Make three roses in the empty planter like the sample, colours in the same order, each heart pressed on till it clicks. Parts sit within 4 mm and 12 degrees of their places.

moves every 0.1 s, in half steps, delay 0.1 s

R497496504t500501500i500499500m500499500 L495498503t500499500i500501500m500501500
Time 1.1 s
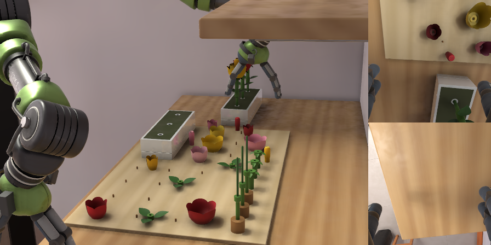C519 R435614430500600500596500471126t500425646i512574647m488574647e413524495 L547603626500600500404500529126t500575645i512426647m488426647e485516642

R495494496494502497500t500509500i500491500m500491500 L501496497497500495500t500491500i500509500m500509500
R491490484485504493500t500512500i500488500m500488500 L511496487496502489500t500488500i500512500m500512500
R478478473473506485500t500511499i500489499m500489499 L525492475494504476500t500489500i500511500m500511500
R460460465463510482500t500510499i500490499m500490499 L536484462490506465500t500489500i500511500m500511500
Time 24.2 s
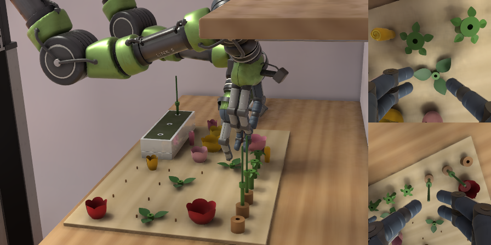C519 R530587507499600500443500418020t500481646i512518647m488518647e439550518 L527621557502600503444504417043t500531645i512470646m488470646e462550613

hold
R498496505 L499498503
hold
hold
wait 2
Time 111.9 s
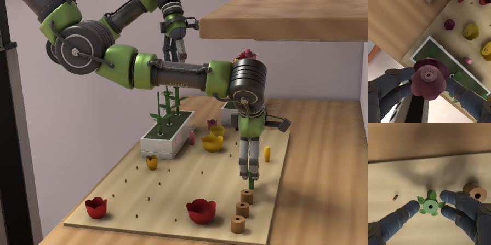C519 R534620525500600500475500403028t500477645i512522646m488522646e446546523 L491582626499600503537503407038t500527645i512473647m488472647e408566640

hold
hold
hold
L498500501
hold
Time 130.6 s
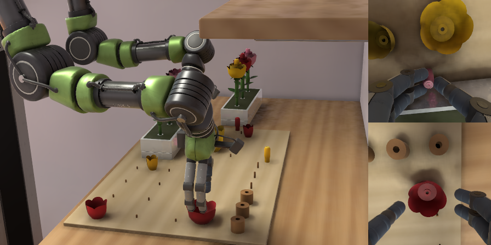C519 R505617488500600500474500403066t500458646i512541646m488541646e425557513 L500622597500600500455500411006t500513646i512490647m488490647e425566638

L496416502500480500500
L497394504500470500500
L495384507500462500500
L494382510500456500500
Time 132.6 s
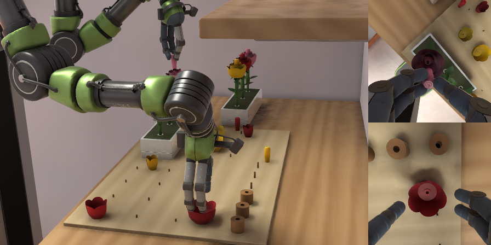C519 R505617488500600500474500403066t500458646i512541646m488541646e425557513 L489572624500600500548500412006t500513646i512490647m488490647e410566640

hold
L500506504
L501514506
L504524509498500501500
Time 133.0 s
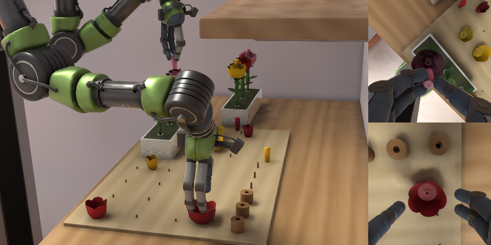C519 R505617489500600500474500403066t500458646i512541646m488541646e425557513 L490573625500600501548501412006t500513646i512490647m488490647e410566640

L504528509
L503524505
L499516503
L498510501
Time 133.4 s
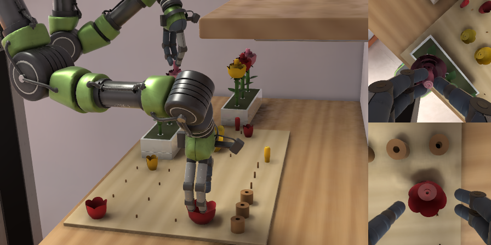C519 R505617488500600500474500403066t500458646i512541646m488541646e425557513 L491577626500600500548500412006t500513646i512490647m488490647e409566640

L496508502
L498512501
L498512501
L498510501
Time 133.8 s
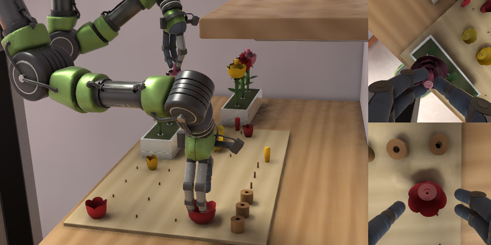C519 R505617488500600500474500403066t500458646i512541646m488541646e425557513 L491579626500600500548500412006t500513646i512490647m488490647e407566640

hold
hold
hold
R496502506499502498500 L498498501t500497499i500502500m500503499
R496506511 L498496501t500499500i500501500m500501500
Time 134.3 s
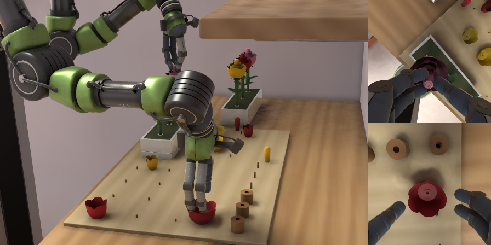C519 R505617488500600500474500403066t500458646i512541646m488541646e425557514 L490580626500600500548500412006t500513646i512490647m488490647e406566640

R496512511 Lt500501500i500499500m500499500
R498518505 Lt500502500i500498500m500498500
R499524503 Lt500503500i500496500m500497500
R498528501 Lt500504500i500495500m500495500
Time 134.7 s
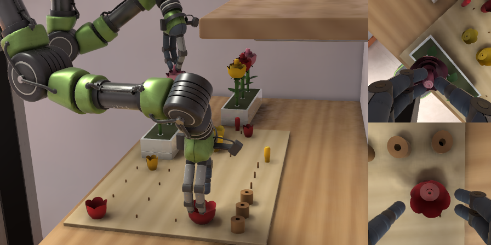C519 R504619490500600500473500404066t500458646i512541646m488541646e424558514 L490580626500600500548500412009t500515646i512488647m488489648e407566640

R498526501 Li500495499m500494499
R498520501 Lt500502499m500496499
hold
R498504501
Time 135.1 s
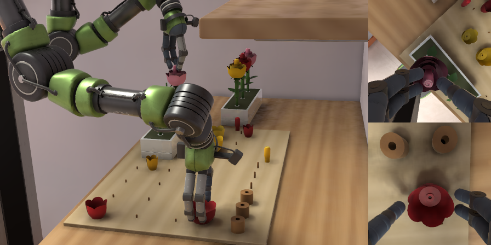C519 R504624490500600500473500404066t500458646i512541646m488541646e424557514 L491580626500600500548500412018t500518646i512483647m488483647e407566640

hold
hold
hold
L498494501i500501500
L497490499
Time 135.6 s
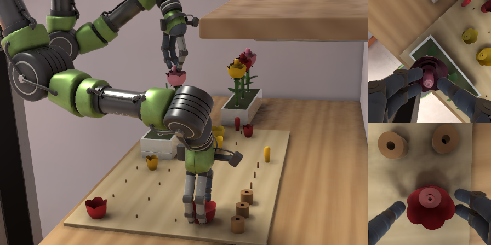C519 R504625490500600500473500404066t500458646i512541646m488541646e424557514 L491580626500600500548500412019t500519645i512483646m488483647e407566640

hold
hold
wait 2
Lt500491500i500509500m500509500
hold
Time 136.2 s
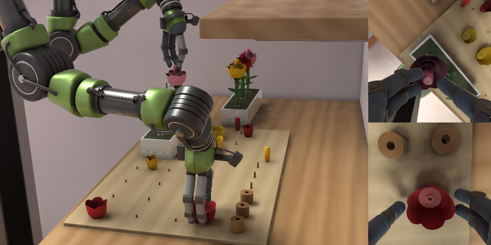C519 R504625490500600500473500404066t500458646i512541646m488541646e424557514 L490579625500600500548500412018t500519645i512483646m488483647e407566640

Li500507500
hold
Lt500496500i500503500
Lt500495499i500505499
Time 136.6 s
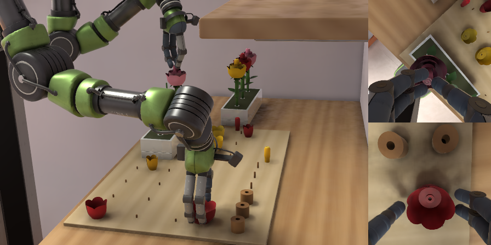C519 R504625490500600500473500404066t500458646i512541646m488541646e424557514 L490579625500600500548500412003t500511646i512490647m488491647e407566640

Lt500494499i500506499m500502500
Lt500494498i500507498m500503500
Li500508496m500504499
Lt500494496i500509495
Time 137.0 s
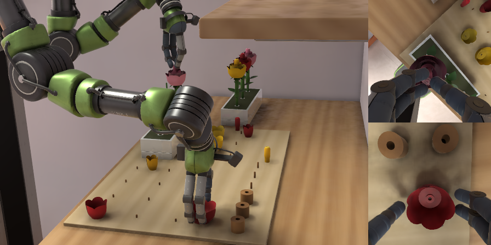C519 R504625490500600500473500404066t500458646i512541646m488541646e424557514 L490578625500600500548500412001t500509646i512491648m488491647e407566640

hold
Lt500500499i500500499m500500499
Lt500501500
Lt500500501m500501499
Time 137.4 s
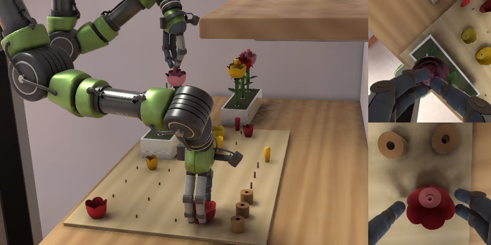C519 R504625490500600500473500404066t500458646i512541646m488541646e424557514 L490578625500600500548500412000t500509645i512492646m488492647e407566640

Li500501501
Lt500498501i500502501m500502499
Lt500497500i500503501m500503499
hold
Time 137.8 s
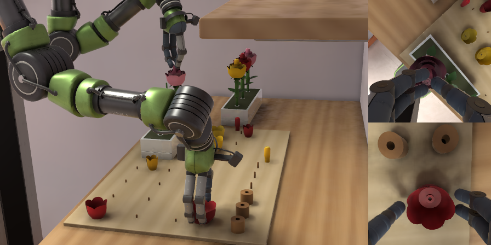C519 R504625490500600500473500404066t500458646i512541646m488541646e424557514 L490578625500600500548500412001t500510646i512491647m488491646e407566640

L498502501
L496506502
L496512502
L497516504t500499498i500500498m500500501
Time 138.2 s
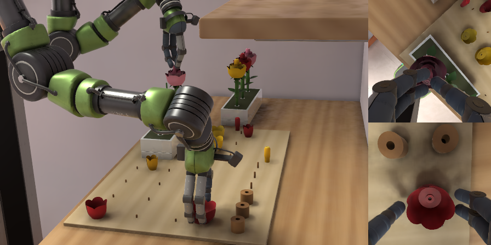C519 R504625490500600500473500404066t500458646i512541646m488541646e424557514 L490578625500600500548500412001t500510647i512492648m488492646e407566640

L497520504t500498496i500500496
L497524504t500498496i500498496
L497522504i500500497m500501500
Lt500497499i500501500
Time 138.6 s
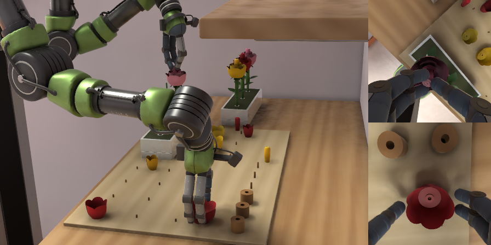C519 R504625490500600500473500404066t500458646i512541646m488541646e424557514 L490580625500600500548500412001t500510643i512491644m488492646e406566640

L497514504t500496502i500502503m500500501
L496504502
L500500500
L503498496
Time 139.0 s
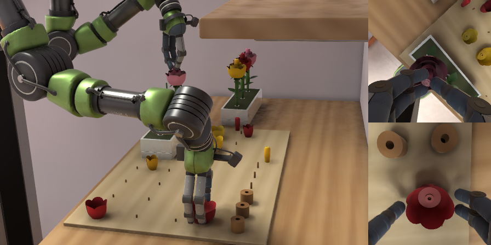C519 R504625490500600500473500404066t500458646i512541646m488541646e424557514 L490579625500600500548500412001t500509646i512490647m488491647e407566640

L504498496t500501500i500504500m500502499
Li500505499m500503498
Li500507499m500504498
Lt500498498i500507498m500504497
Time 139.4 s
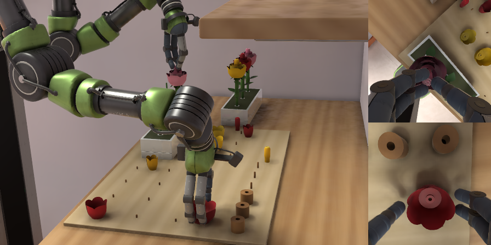C519 R505625490500600500473500404066t500458646i512541646m488541646e424557514 L491579625500600500548500412002t500511646i512492647m488492646e408566640

Lt500496498m500503498
Lt500494497i500505497m500502499
Lt500506500i500492500m500492500
Lt500511500i500486500m500487500
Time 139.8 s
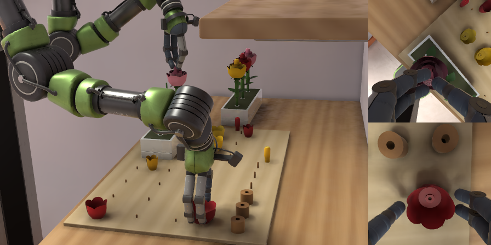C519 R504625490500600500473500404066t500458646i512541646m488541646e424557514 L491579625500600500548500412002t500512645i512493647m488493646e408566640

Lt500515500i500485500m500487499
Lt500504500i500484500m500486499
Lt500497500i500490501m500491500
Lt500494500i500500502m500500501
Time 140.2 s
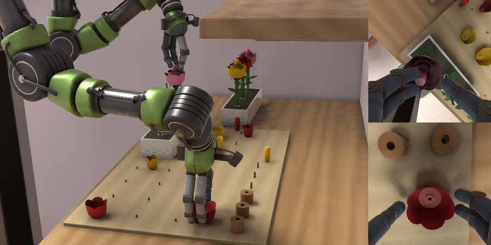C519 R504625490500600500473500404066t500458646i512541646m488541646e424557514 L491579625500600500548500412029t500523645i512476646m488478644e408566640

Lt500495500i500509501m500507502
Li500510499m500509501
Lt500498500i500508499m500507501
hold
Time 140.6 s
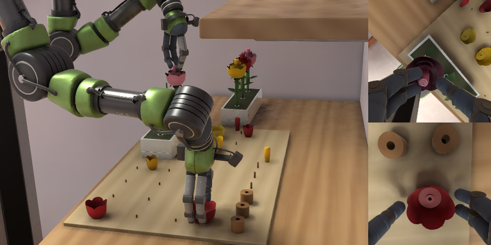C519 R504625490500600500473500404066t500458646i512541646m488541646e424557514 L491579625500600500548500412017t500517645i512483647m488482646e408566640

hold
hold
hold
L495504503
L493508504
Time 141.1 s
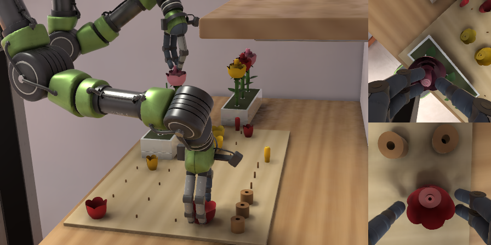C519 R504625490500600500473500404066t500458646i512541646m488541646e424557514 L491579625500600500548500412014t500516645i512485647m488485647e407566640

L493508504
hold
hold
hold
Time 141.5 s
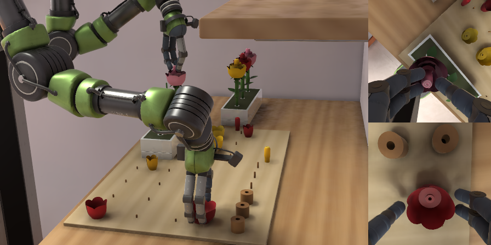C519 R504625490500600500473500404066t500458646i512541646m488541646e424557514 L490580625500600500548500412014t500516645i512485647m488485647e406566640

hold
Lt500496500i500505500m500504500
Lt500495500i500506500m500505500
Lt500495500i500506500m500505500
Lt500501500i500501499m500506500
Lt500498499i500503498m500502499
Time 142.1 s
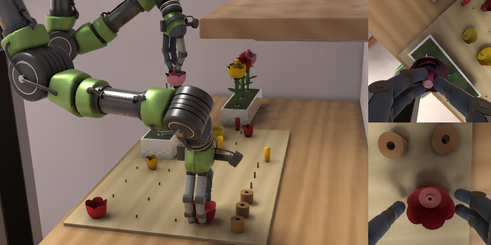C519 R504625490500600500473500404066t500458646i512541646m488541646e424557514 L490581625500600500548500412007t500513646i512489648m488489647e406566640

Lt500494497i500505497m500503498
Lt500494498i500504499m500501499
L498498501
L498494501m500502499
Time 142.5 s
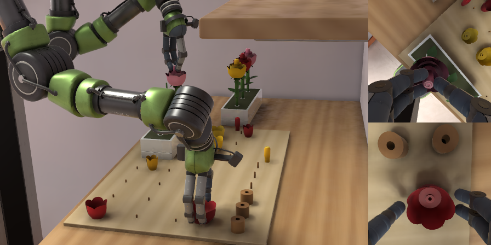C519 R504625490500600500473500404066t500458646i512541646m488541646e424557514 L490581625500600500548500412006t500513645i512489647m488490647e406566640

L498490501t500496499
L498490501
hold
L498496501
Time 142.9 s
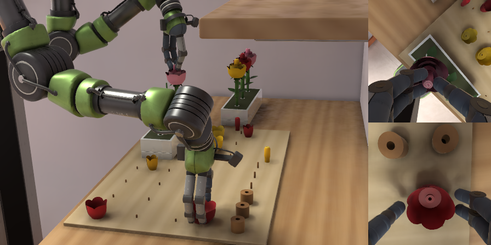C519 R504625490500600500473500404066t500458646i512541646m488541646e424557514 L490579625500600500548500412006t500513646i512489647m488489647e407566640

hold
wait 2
L499504503
L499510503
L499510503
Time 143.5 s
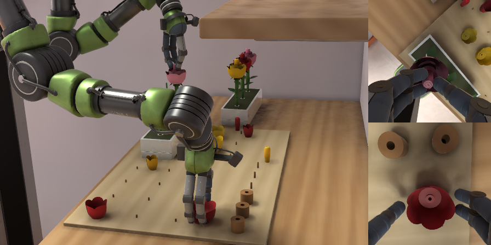C519 R504625490500600500473500404066t500458646i512541646m488541646e424557514 L491580625500600500548500412006t500513646i512489647m488489647e407566640

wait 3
Lt500502500i500498500m500498500
hold
hold
Lt500502500i500498500m500498500
Li500499500m500498500
hold
hold
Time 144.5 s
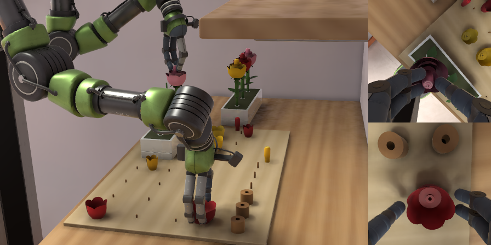C519 R504625490500600500473500404066t500458646i512541646m488541646e424557514 L491581625500600500548500412012t500516646i512486647m488486647e406566640

hold
Li500499500
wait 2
Rt500505500i500495500m500495500 Lt500504500i500496500m500496500
hold
Rt500505500i500495500m500495500
Rt500505500i500495500m500495500
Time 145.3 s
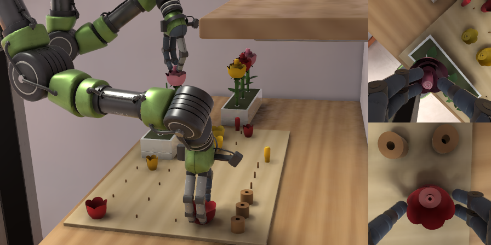C519 R504625490500600500473500404058t500462646i512538646m488537647e424557514 L491581625500600500548500412019t500519646i512483647m488483647e406566640

Rt500505500i500495500m500495500
Rt500505500i500495500m500495500
Rt500501500i500499500m500499500
Rt500504499i500498500m500498500
R498488501 L498488501
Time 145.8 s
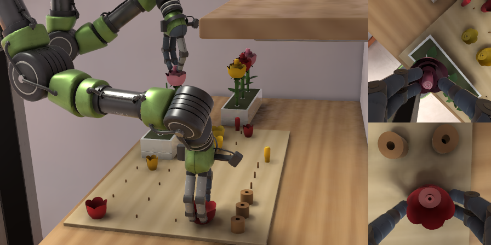C519 R504625490500600500473500404052t500465646i512534647m488534647e424557514 L491581625500600500548500412021t500520646i512482647m488482647e406566640

R497470504m500497500 L498470501
R494448519500498500500i500497499 L512456512500496500500
R488430544 L539454530500492500500
R483420571500496500500 L565480546500488500500
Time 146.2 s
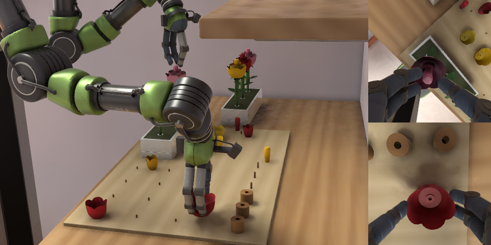C519 R504619491500600500474500404052t500466645i512534646m488534647e423558515 L492576626500600500549500413021t500520646i512482647m488482647e409566640

R478418596500494500500 L581520556500484500500
R475420608500492500500 L576562554500482500500
R472424614500492500500 L557590543501482497500
R471428617503492501500 L534596528501486497500
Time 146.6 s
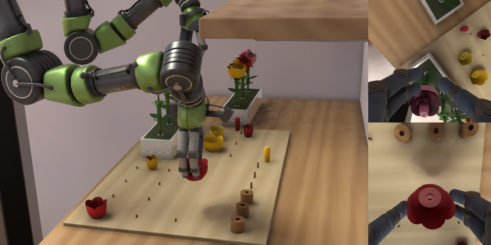C519 R501606507501600499477499403052t500466645i512534646m488534647e417561521 L505580635499600500557500418021t500520646i512482647m488482647e420566641

R469432618503492501500 L514586515501490497500
R470436620503492501500 L504560505501494497500
R472438619500492500500 L500532500
R471442621500490500500 L500512500
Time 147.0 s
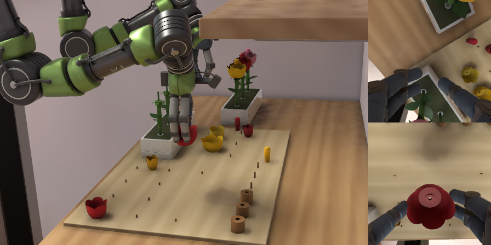C519 R495593530501600500482500402052t500466645i512534646m488534647e411564529 L508594637500600500562500421021t500520646i512482647m488482647e416566640

R472442623503490501500
R470444624503490501500 L498500501
R470448624503492501500
R468450625500492500500
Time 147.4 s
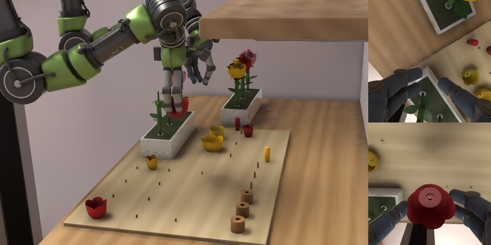C519 R491584549500600500487500401052t500466645i512534646m488534647e410564532 L509594637501600500562500421021t500520646i512482647m488482647e416566640

R469452627502492499500
R469456627502490499500
R470460629503490501500
R470466629501492502500
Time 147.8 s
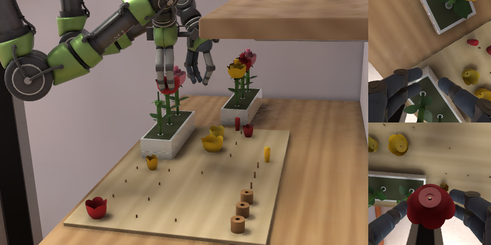C519 R486576570501600500493500400052t500466645i512534646m488534647e411564537 L508594637501600500562500421021t500520646i512482647m488482647e416566640

R469470631503492501500
R468484629
R469500622502494499500
R473520598
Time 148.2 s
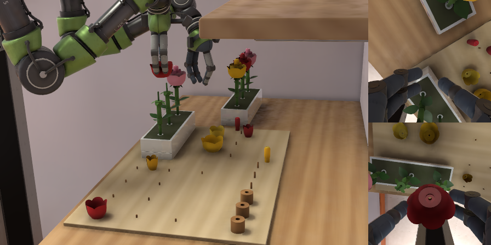C519 R482572593500600500497500400052t500466645i512534646m488534647e414562544 L509594637501600500562500421021t500520646i512482647m488482647e416566640

R482534567502496499500
R490536534
R495524513
hold
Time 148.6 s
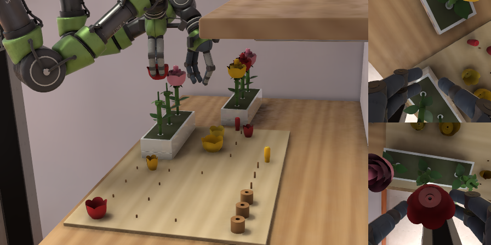C519 R479578605500600500499500400052t500466645i512534646m488534647e413562548 L508594638501600500562500421021t500520646i512482647m488482647e416566640

hold
hold
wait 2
R496498497
R496498496 L496498497
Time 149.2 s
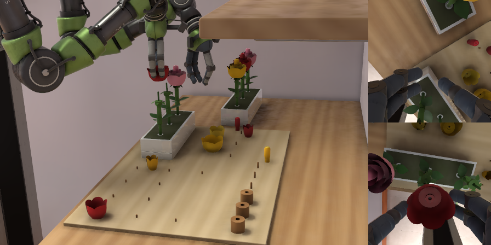C519 R479578605500600501499501400052t500466645i512534646m488534647e413562547 L509594638501600500562500421021t500520646i512482647m488482647e416566640

hold
hold
hold
R508502503498500501500
R517506507
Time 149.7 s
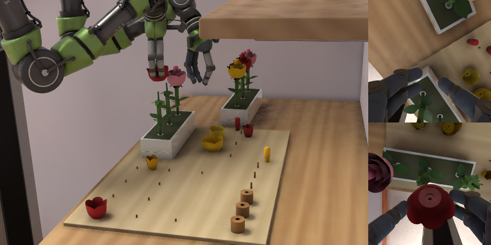C519 R479578604500600501499501400052t500466645i512534646m488534647e412562547 L508594637501600500562500421021t500520646i512482647m488482647e416566640

R525508510
R527510509498500501500
R519510506
R508508503
